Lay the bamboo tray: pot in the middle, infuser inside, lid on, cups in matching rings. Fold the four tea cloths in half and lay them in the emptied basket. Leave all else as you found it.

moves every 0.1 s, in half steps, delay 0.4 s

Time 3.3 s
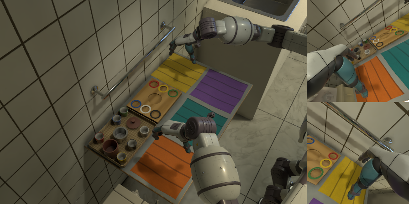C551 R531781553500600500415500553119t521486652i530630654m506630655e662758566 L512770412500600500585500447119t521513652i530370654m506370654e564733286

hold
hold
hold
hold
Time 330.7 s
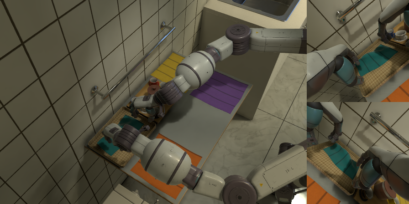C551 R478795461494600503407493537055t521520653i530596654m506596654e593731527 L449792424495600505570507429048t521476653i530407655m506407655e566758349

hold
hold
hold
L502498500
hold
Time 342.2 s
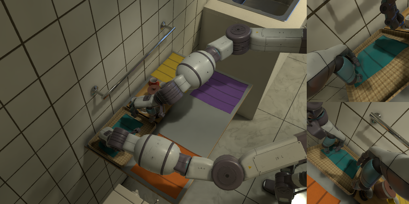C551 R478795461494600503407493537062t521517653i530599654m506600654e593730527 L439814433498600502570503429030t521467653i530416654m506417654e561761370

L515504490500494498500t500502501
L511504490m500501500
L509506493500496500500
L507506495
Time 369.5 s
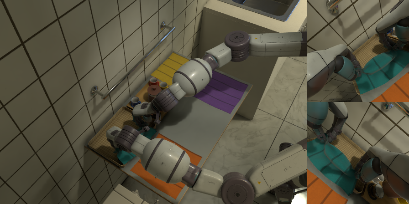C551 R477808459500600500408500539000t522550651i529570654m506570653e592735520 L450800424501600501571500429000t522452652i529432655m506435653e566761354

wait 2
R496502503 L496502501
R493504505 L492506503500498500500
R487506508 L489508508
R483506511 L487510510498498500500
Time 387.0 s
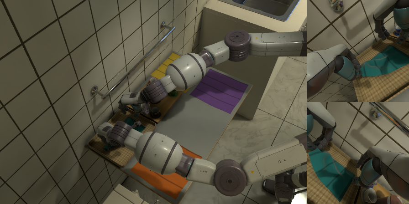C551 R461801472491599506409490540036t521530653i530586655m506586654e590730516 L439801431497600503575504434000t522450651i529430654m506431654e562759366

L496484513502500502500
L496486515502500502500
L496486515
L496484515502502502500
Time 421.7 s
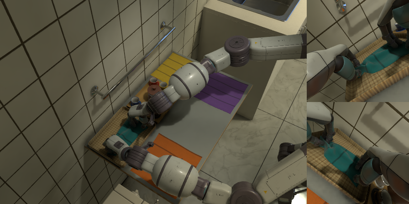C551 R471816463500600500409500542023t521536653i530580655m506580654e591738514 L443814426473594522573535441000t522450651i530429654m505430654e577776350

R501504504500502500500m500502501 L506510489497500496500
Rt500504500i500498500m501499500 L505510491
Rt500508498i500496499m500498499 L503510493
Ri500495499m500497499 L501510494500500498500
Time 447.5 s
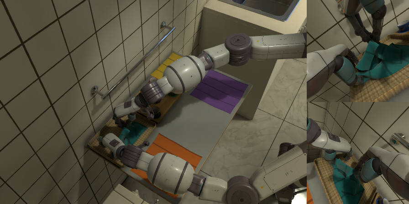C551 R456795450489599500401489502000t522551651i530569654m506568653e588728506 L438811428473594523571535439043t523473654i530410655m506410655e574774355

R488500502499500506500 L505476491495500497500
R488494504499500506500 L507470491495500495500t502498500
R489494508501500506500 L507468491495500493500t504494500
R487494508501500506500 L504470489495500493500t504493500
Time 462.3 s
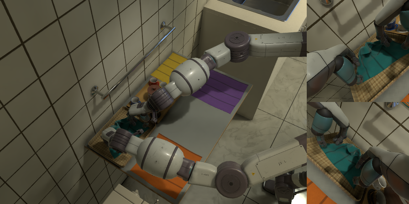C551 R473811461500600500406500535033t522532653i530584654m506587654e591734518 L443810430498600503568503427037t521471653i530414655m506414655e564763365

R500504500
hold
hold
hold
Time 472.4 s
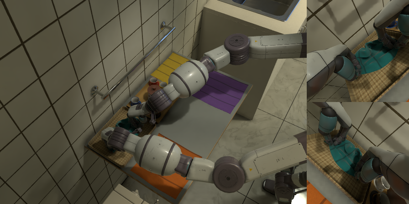C551 R471814462501600500406501534000t522551651i529569653m506571653e591736516 L442813431500600500568500427000t522449651i529430653m506430653e562761370

R500486500m500499500 L502486500m500501500
R500490500m500499500 L502490500
R500492500 L502494500
L502496500
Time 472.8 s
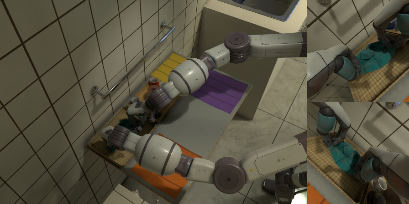C551 R471810462501600500406501534000t522551651i530569654m506570653e591734516 L442809431500600500568500427000t522449651i529430653m506430653e562761369

R500496500 L500496500
R500498500 L500498500
hold
hold
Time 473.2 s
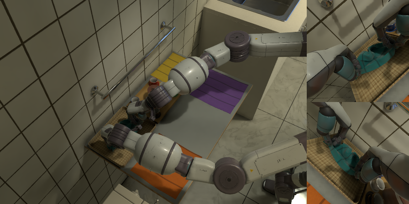C551 R471808462501600500406501534000t522551651i530569654m506569653e590732517 L442806431500600500568500427000t522449651i529430653m506430653e562760368

hold
hold
hold
R500494500 L502494500
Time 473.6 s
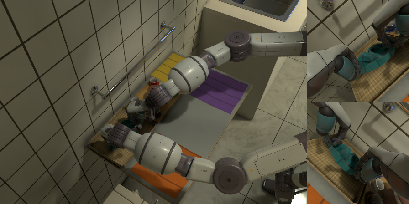C551 R471807462501600500406501534000t522551651i530569654m506569653e590732517 L442806431500600500568500427000t522449651i529430653m506430653e562760368

R500486500500500502500 L502486498502500502500
R500474502501500504500 L504476497
R500466502501500504500 L506468497502498502500
R501462504501500504500m500499500 L506460497503498504500
R500462502501500504500 L506460497503500504500
R500460502501500504500 L506462497504500501500
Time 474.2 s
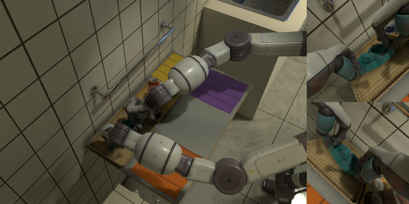C551 R471806462501600500406501534000t522551651i530569654m506569653e590731518 L443804431500600500568500427000t522449651i529430653m506430653e562760367

R500458500501498504500t501507498i500494498 L506462497504500501500
R502460500503498504500 L505462495502500502500
R504462499503500504500 L506460497503500504500
R504460499501502504500 L506460497505500503500
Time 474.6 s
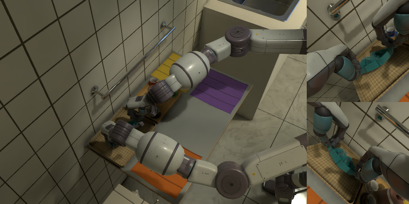C551 R471798463498600501406497534000t522551651i530569654m506569653e591727521 L444796430497600502568503427000t522449651i529430653m506430653e563759363

R506460497501500504500 L507462495504500501500
R505462495503500504500i499493498 L505460495504500501500e501488482
R505462495503500504500 L505460495503500504500
R506460497501500504500 L507462495503500504500
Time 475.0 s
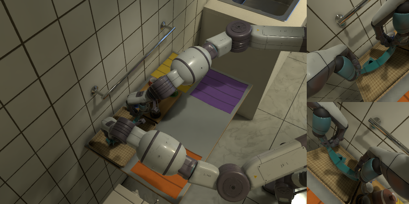C551 R471789463494600502406494534000t522551651i530569654m506569653e591722524 L445788430495600504568506427000t522449651i529430653m506430653e563758360

R506460497501500504500m500499500 L507460495504500501500
R504460497503500504500t501508498 L505460495504500501500
R504462497503500504500 L505460495
R506464497m500498499 L505464495502500502500
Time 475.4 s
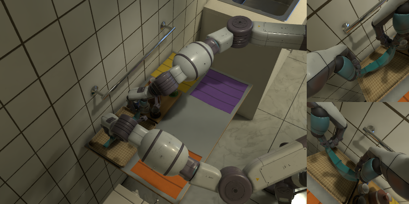C551 R472781462491600503406490534000t522551651i529569654m506569653e591718526 L446779429493600507568510428000t522449651i529430653m506430653e563756356

R506466497500500502500i500492497 L506466497503500504500
R504470497501500504500t501508497 L506472497
R504478497 L503478495502500502500
R502486500 L502486498
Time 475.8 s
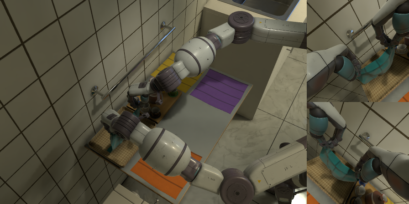C551 R473772462488599504407487534000t522551652i529569654m506569653e591713528 L448771428492599509568513428000t522449651i529430653m506430653e563754353

R500492500 L502492500
R500496500
hold
hold
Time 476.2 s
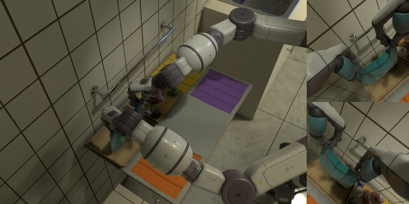C551 R474766461486599505407485534000t522551652i530569654m506568653e592710529 L449764427489599511568515428000t522449651i529430653m506430653e564753352

hold
R500500498500500502500
hold
R500500500
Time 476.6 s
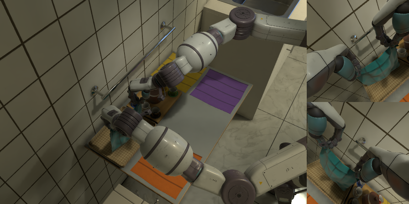C551 R474765461486599505407485534000t522551652i530569654m506568653e592709529 L449763427489599511568515428000t522449651i529430653m506430653e564753351

hold
hold
hold
hold
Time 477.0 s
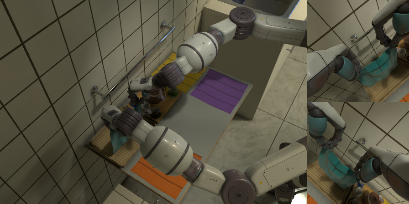C551 R474765461485599505407484534000t522551652i530569654m506568653e592709529 L449763427489599511568515428000t522449651i529430653m506430653e564753351

hold
hold
hold
hold
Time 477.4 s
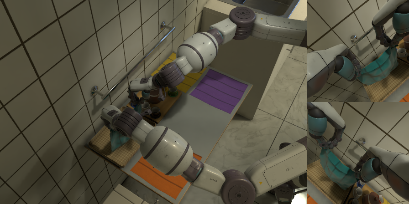C551 R474765461485599505407484534000t522551652i530569654m506568653e592709529 L449763427489599511568515428000t522449651i529430653m506430653e564753351

hold
hold
hold
R502504498 L502504498
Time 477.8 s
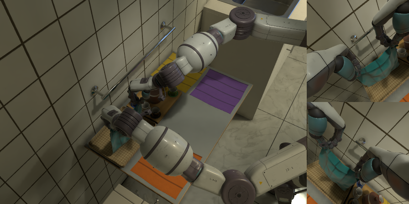C551 R474765461485599505407484534000t522551652i530569654m506568653e592709529 L449763427489599511568515428000t522449651i529430653m506430653e564753351

R505510495 L505510495
R511520492502500500500e500516500 L511520492
R513526492 L513526490502500500500
R507532493 L509530493
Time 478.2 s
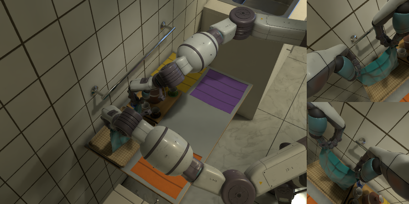C551 R474765461485599505407484534000t522551652i530569654m506568653e592709529 L449763427489599511568515428000t522449651i529430653m506430653e564753351

R498532500502498502500 L500532498502502502500
R491532507503498504500 L491532507
R484530513501500504500 L484530513502500502500
R480528515 L480528515
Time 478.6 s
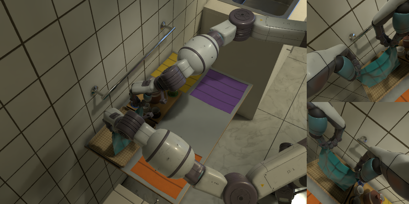C551 R476768460485599505407484534000t522551652i530569654m506568653e592712529 L451767426489599512568516428000t522449651i529430653m506430653e566755349

R480528513500500502500 L478526513503500504500
R480526513501500504500 L478524515503500504500
R478524513501500506500 L480526515503500504500
R478524517503500506500 L478524515503500504500
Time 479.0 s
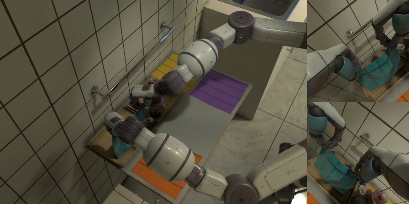C551 R474775461483598507407482533000t522551652i530569654m506568653e592715529 L449773427488598513567518428000t522449651i529430653m506430653e567758350

R478524517503500506500 L478524513503500504500
R478522515 L478524515505500503500
R476522516501500504500 L478524515505498503500
R478524515501500506500 L478522515503498504500
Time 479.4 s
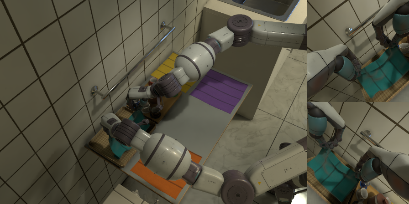C551 R469781464481598507408480533000t522551652i530569654m506568653e592718528 L445779430487598515567520428000t522449651i529430653m506430653e566760355

R478524515501500506500 L478522517503500506500
R478524517503500506500 L478524515503500506500
R478524515503500506500 L478524515505500503500
R478522513503500506500 L478522515505500503500
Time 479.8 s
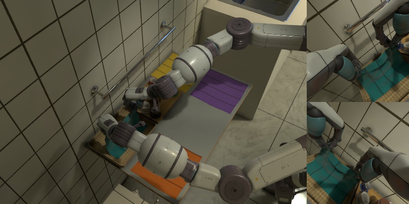C551 R464786467478597508408477533000t522551652i530569654m506568653e591722526 L439784433485597518566523429000t522449651i529430653m506430653e564761360

R480518513501500506500 L480520513503500506500
R484516513501500506500 L484516513503500506500
R487514510 L487512508
R493510505501500504500 L493508505
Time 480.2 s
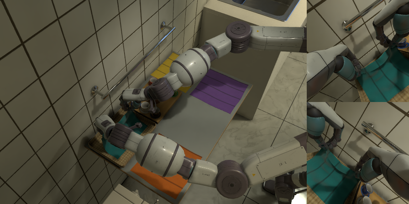C551 R459791471475596510409473532000t522551652i530569654m506568653e591725523 L435789437482596520566527430000t522449651i529430653m506430653e563762366

R494504503 L494506503502498502500
R498502502
hold
R500500500
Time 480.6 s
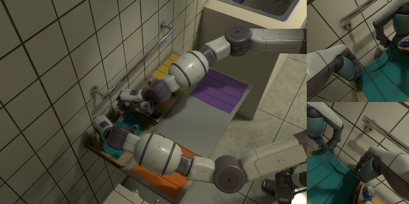C551 R455794473472595510410470532000t522551652i530569654m506568653e591728521 L431793439480595522565530430000t522449651i529430653m506430653e562762371

hold
hold
R504494497 L504496497498500498500
R509488495500500498500 L509488495
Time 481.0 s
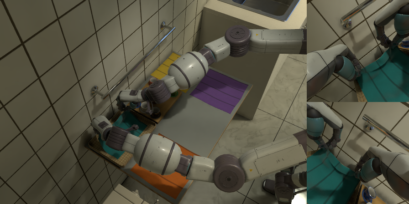C551 R454795474470595510411468532000t522551652i530569654m506568653e591728521 L430794440479595523565531431000t522449651i529430653m506430653e562763371

R517478489499500494500 L517478489495502497500e502492473
R522474485499500492500 L522474485495502497500e502490469
R526470482497500492500 L524466482495500497500
R526468484497502494500 L526466484495500495500
R526468484499502494500 L524468482495500495500
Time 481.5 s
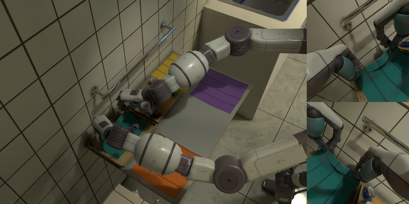C551 R456794473471595510410469532000t522551652i530569654m506568653e591727522 L431792439480595522565530430000t522449651i529430653m506430653e562762370

R524466482499500494500 L524466484497502494500
R524466482497500492500 L524466482497502494500
R526466484 L524464482495500497500
R526464484499500494500 L524464484495500497500
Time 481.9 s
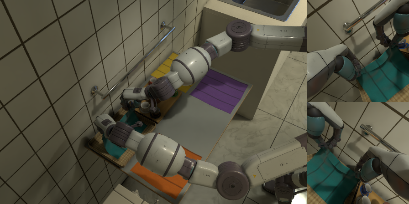C551 R462787469476597509409474533000t522551652i530569654m506568653e591723525 L437785435482597518566525429000t522449651i529430653m506430653e563761363

R524464484499500494500 L524466482497500494500
R522464485497500494500 L522464485497500496500
R520464485497500494500 L520462485497500496500
R520462487e501484506 L518460485497500496500
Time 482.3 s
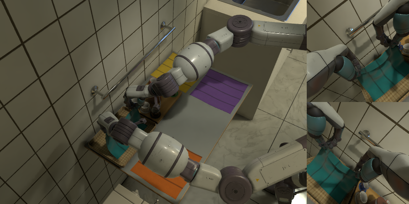C551 R467780466479597508408478533000t522551652i530569654m506568653e591718527 L442778431485598515566521428000t522449651i529430653m506430653e564759358

R520460485499500496500e501484504 L516460487497500496500
R516460487499500496500 L516462487497500496500
R516458487499500496500 L517458489
R515458490 L515456490498500498500
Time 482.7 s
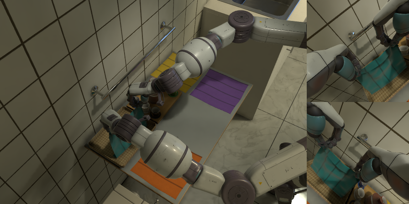C551 R471773463482598507408481534000t522551652i530569654m506568653e592713529 L446771428487598513567519428000t522449651i529430653m506430653e565757353

R513458492500500498500 L513458490
R511458492 L511458492
R509462495 L509462493e497478490
R507468495 L505468495
